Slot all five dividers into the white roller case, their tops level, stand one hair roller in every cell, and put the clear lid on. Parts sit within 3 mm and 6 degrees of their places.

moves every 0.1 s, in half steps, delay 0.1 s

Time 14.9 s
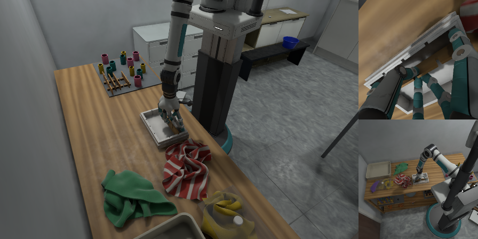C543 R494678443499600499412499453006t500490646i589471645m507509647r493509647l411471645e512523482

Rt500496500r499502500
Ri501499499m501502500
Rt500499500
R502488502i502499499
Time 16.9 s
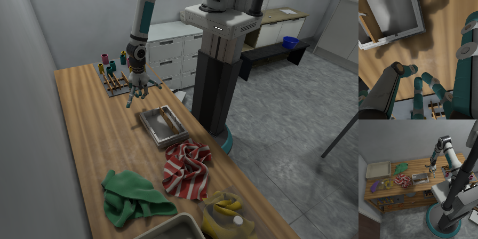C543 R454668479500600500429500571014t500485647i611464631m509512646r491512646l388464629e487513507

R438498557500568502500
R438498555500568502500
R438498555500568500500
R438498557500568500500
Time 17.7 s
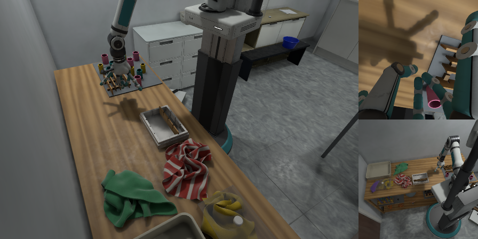C543 R427668502501600501524499597014t500485647i611464631m509512646r491512646l388464629e474518524

R438498557500570500500
R434498558500566500500
R427498567500564502500
R425500569502554502500
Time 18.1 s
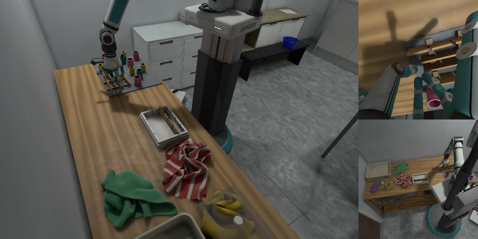C543 R413668514501600500569499572014t500485647i611464631m509512646r491512646l388464629e468522532

R432506562502536500500
R448514546500518500500
R470522526500508502500
R491520511
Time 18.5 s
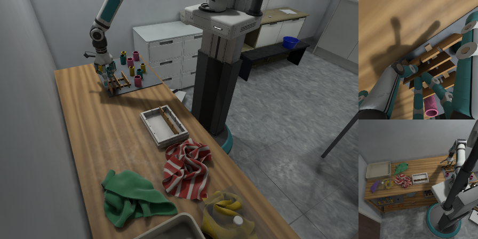C543 R398670527501600500587499549014t500485647i611464631m509512646r491512646l388464629e463530541

R500510502
hold
hold
hold
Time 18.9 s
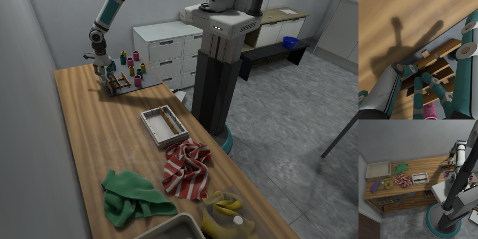C543 R396673528500600500588500548014t500485647i611464631m509512646r491512646l388464629e462534541

hold
hold
R504498499
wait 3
R502506500
R502516498
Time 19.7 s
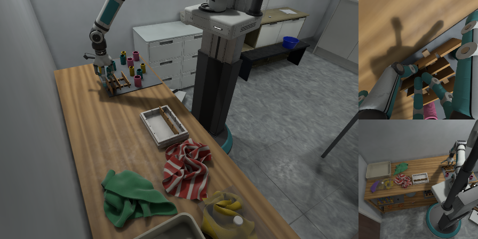C543 R397673528500600500588500548014t500485647i611464631m509512646r491512646l388464629e463533541

R502522498
R502518500
R504510501
hold
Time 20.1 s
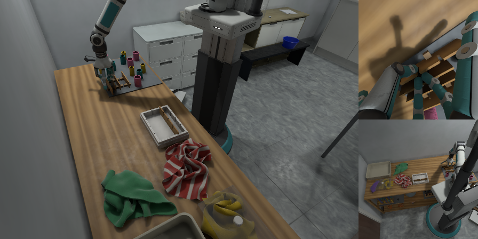C543 R397677528500600500588500548014t500485647i611464631m509512646r491512646l388464629e462537541

hold
hold
R500498500t500503500i501500499m498498500r501498500
R500500500t500505500m497496500r502497500
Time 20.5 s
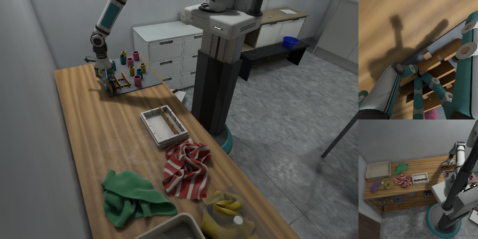C543 R397678528500600500588500548014t500485647i611464631m509512646r491512646l388464629e462537541

Rt500505500
Rt500505500i502499498m497496500r503497500
Rt500505500m497496500r503497500
Rt500500499m499499500r503496500
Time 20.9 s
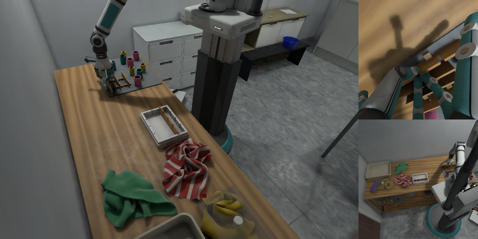C543 R397678528500600500588500548006t500490647i610464632m507509647r493510647l388464629e462538541

Rt500505497m496495497r503497498
Rt500514491i499500501m492489491r507491492l501500502
R502494500t500522485i496502504m487484486r511485487l504501503
R502484500t500523484i493502506m486482485r513483486l506502505
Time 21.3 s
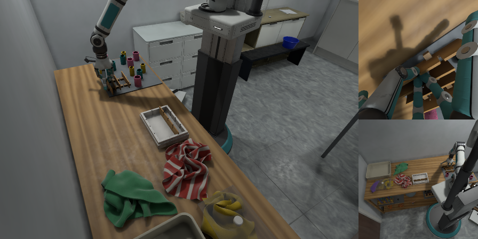C543 R397678528500600500588500548003t500492647i611464631m506508647r494508647l388464629e462538541

R502470500i492503506r513484486l506502505
R506460499500498500500i493502505m487483486l506502505
R518448486500492500500t500521485i495502504l506502505
R532442470500484500500i494502504l506502504
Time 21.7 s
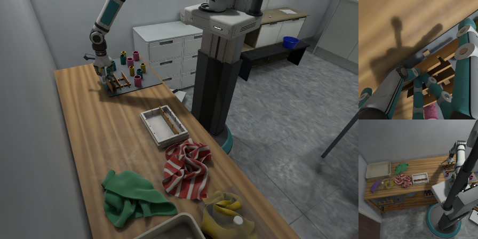C543 R397673528500600500587500549001t500493646i602467638m505507647r494508646l395466635e463533541

R551454448500468500500l506502504
R567472434500450498500i498501501l507502504
R569488432502438498500i497501501l507502504
R563494438502434500500i497501502l507502504
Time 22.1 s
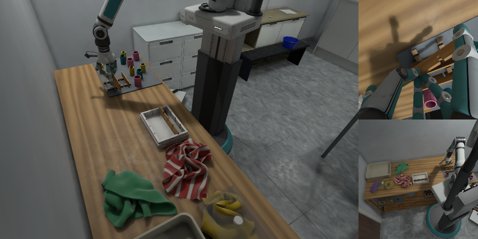C543 R407664518500600500574500568001t500493646i597469642m505507647r494508646l402468640e468521535

R560498443500434498500i496501502m487482485l506502503
R558498445500434498500i496501502
R558500445500432498500
R556498445500432500500
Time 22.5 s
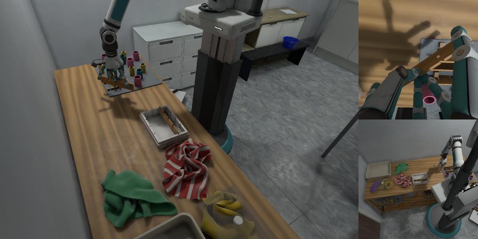C543 R419663505500600502532498595001t500493646i593470644m506507647r494508646l409471644e473517526

R558498445500434500500i498501501l501500501
R558498445500434500500
R555498447500432498500
R555498447500432498500
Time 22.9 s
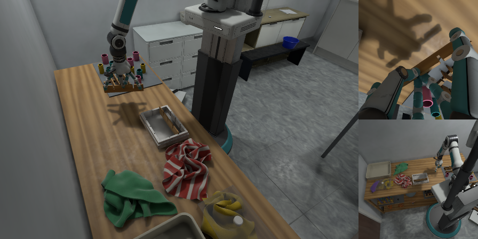C543 R431664492499600502482498598001t500493646i590471645m506507647r494508646l410471645e478514518

R558498445500434500500
R558498445500434500500
R558498445500432500500
R555498447500432500500
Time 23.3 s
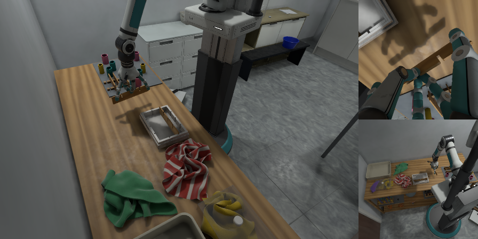C543 R443663480498600502437497577001t500493646i590471645m506507647r494508646l411471645e485512510

R555498447500434500500
R555498447500434500500
R555498447500432500500
R555498447500432500500
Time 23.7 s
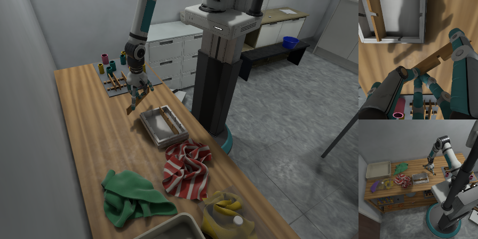C543 R455663468497600502407496537001t500493646i590471645m506507647r494508646l411471645e492511502

R557498447500434500500
R558498445498434500500
R565498438498436500500
R570500430498440500500
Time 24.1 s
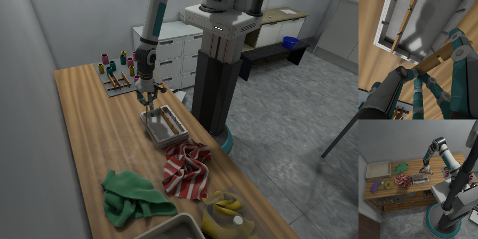C543 R468663456496600500401496487001t500493646i590471645m506507647r494508646l411471645e500511495

R567504434500456500500
R558510445500474500500
R539518467498486500500
R518522484
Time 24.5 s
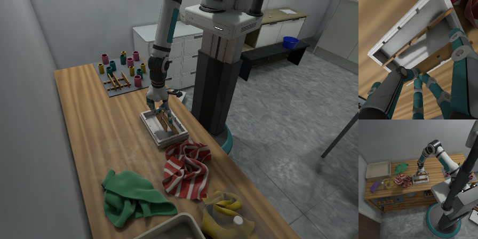C543 R482665441496600499411496455001t500493646i590471645m506507647r494508646l411471645e509514488

R504516497
hold
hold
hold
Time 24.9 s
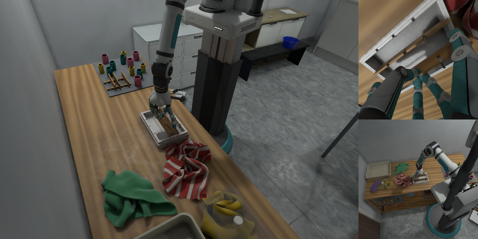C543 R484668439496600498412496452001t500493646i590471645m506507647r494508646l411471645e510517486

hold
hold
R499498504
hold
R499498504
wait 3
R500500502500504500500
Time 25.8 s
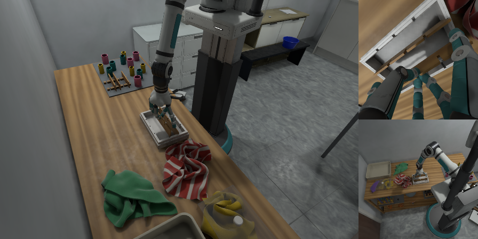C543 R484668439496600498412495453001t500493646i590471645m506507647r494508646l411471645e510517486

R500502502500506500500
R499504504500504498500
R499504504
R499504504
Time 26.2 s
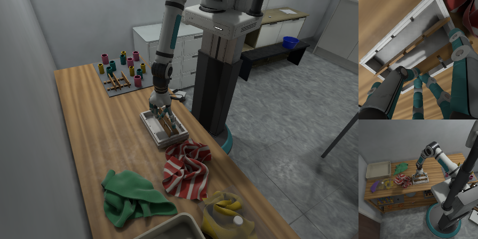C543 R484669439497600498411496455001t500493646i590471645m506507647r494508646l411471645e509518485

R500506502500500498500
R498508502
R498508502498500498500
R499508504
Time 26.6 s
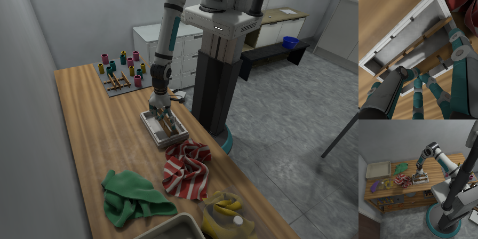C543 R484671439498600498411497455001t500493646i590471645m506507647r494508646l411471645e509520485

R498510504501500496500
R497512506
R499512506
R499510506t499521485i499500500m486482484r512485487
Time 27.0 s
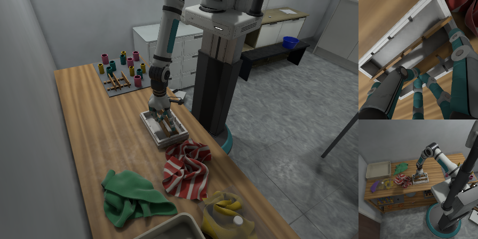C543 R483673439500600498410499455001t500493646i590471645m506507647r494508646l411471645e508522485

R499498504
hold
hold
R499498506
